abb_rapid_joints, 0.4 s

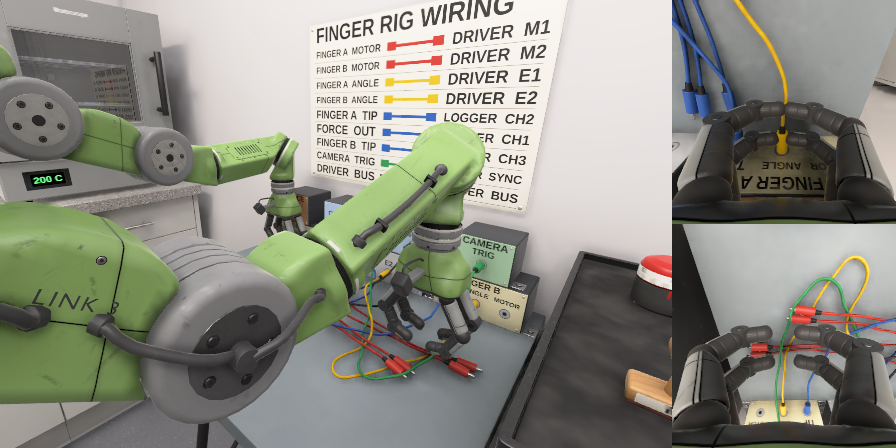R joints 7 -14 59 67 123 145 26, 476 -242 60, 0 0 -100, 1 100 0, 21, tips 19 -18 131, 18 18 131, -18 18 131, -18 -18 131. L joints 5 35 22 36 142 114 48, 641 242 21, 0 0 -100, 0 100 0, 0, tips 18 6 131, 18 -6 131, -18 -12 129, -18 9 129. Torso joints 726. Base. Camera 86 -402 370, 73 61 -32, 65 -76 1
T_ROB_R: MoveAbsJ [6.5,-14.4,58.6,67.1,122.6,144.8,26.3], vmax, fine, tool0;
T_ROB_R: g_MoveTo 20.7;
T_ROB_R: Set_thumb [18.7,-18.5,130.8];
T_ROB_R: Set_index [18.4,18.2,130.8];
T_ROB_R: Set_middle [-18.4,18.2,130.7];
T_ROB_R: Set_ring [-18.4,-18.3,130.6];
T_ROB_L: MoveAbsJ [4.5,34.9,21.8,36.4,142.5,113.8,47.8], vmax, fine, tool0;
T_ROB_L: g_MoveTo 0.0;
T_ROB_L: Set_thumb [18.0,6.2,130.7];
T_ROB_L: Set_index [18.4,-6.1,130.6];
T_ROB_L: Set_middle [-18.4,-12.3,129.1];
T_ROB_L: Set_ring [-18.4,9.3,129.2];
Set_torso [725.6];
Set_base [0.0,0.0,0.0];

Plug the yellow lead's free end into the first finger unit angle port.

T_ROB_R: MoveAbsJ [6.6,-14.9,58.9,67.5,122.5,144.9,26.2], vmax, fine, tool0;
T_ROB_R: g_MoveTo 20.6;
T_ROB_R: Set_thumb [18.7,-18.7,131.0];
T_ROB_R: Set_index [18.4,18.7,130.8];
T_ROB_R: Set_middle [-18.4,18.0,130.6];
T_ROB_R: Set_ring [-18.4,-18.3,130.8];
T_ROB_L: MoveAbsJ [4.5,32.2,24.5,38.5,141.3,115.8,46.6], vmax, fine, tool0;
T_ROB_L: Set_thumb [18.0,11.8,129.2];
T_ROB_L: Set_index [18.4,-10.1,128.6];
T_ROB_L: Set_middle [-18.4,-11.7,128.4];
T_ROB_L: Set_ring [-18.4,11.0,128.5];
Set_base [0.5,0.0,-0.1];
